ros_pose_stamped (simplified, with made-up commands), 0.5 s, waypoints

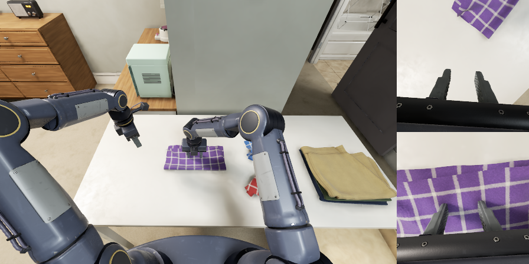R 561 20 814, 9 0 -100, -1 -100 0, 50. L 524 259 981, 4 -8 -100, -87 -49 1, 40. Base. Head 0 49. Camera 52 1 1576, 66 0 -75, 0 -100 0
right_pose: {position: {x: 0.5607, y: 0.0196, z: 0.8143}, orientation: {x: 0.999, y: -0.005, z: 0.045, w: 0.001}}
right_gripper: {position: 0.0496}
left_pose: {position: {x: 0.5237, y: 0.2591, z: 0.9805}, orientation: {x: 0.863, y: -0.503, z: 0.038, w: 0.026}}
left_gripper: {position: 0.0396}
base: {forward: 0.0000, left: 0.0000, turn_left: 0.000}
head: {pan: 0.001, tilt: 0.851}

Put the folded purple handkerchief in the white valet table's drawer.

right_pose: {position: {x: 0.5607, y: 0.0192, z: 0.8104}, orientation: {x: 0.999, y: -0.004, z: 0.045, w: 0.001}}
right_gripper: {position: 0.0379}
left_pose: {position: {x: 0.5239, y: 0.2591, z: 0.9803}, orientation: {x: 0.862, y: -0.504, z: 0.039, w: 0.025}}
